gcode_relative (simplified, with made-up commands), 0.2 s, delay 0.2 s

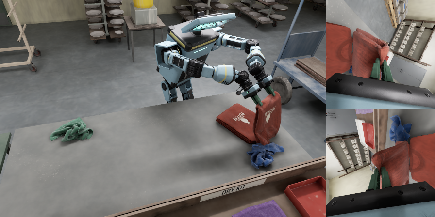R 725 -78 1108, 82 2 -57, -56 -1 -83, 7. L 724 81 1107, 82 0 -57, 57 0 82, 7. Base. Camera 1139 -1256 2004, -56 50 -66, 64 76 3

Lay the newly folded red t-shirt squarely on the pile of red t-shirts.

T1 G91 G1 X-20.2 Y-0.3 Z-15.8 A-0.1 B2.1 C0.0 S6.2
T2 G91 G1 X-20.2 Y0.5 Z-16.5 A-0.4 B2.1 C-0.1 S5.1
